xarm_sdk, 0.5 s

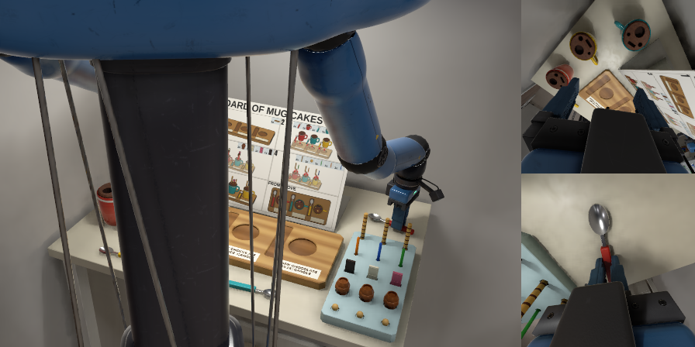R 426 -572 21, 0 0 -100, 71 -70 0, 13. L 680 28 278, 0 0 -100, 16 -99 0, 94. Base. Camera -654 -24 843, 85 -13 -51, -14 -99 3
right.set_servo_cartesian([426.1, -571.9, 21.2, -179.9, -0.3, 45.2])
right.set_gripper_position(119)
left.set_servo_cartesian([680.0, 28.4, 278.3, -179.9, 0.1, 9.2])
left.set_gripper_position(850)
base.move(0.0, 0.0, 0.0)

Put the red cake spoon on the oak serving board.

right.set_servo_cartesian([405.2, -528.1, 96.7, -180.0, 0.0, 39.9])
right.set_gripper_position(79)
left.set_servo_cartesian([679.9, 28.5, 278.4, -179.9, 0.0, 9.2])
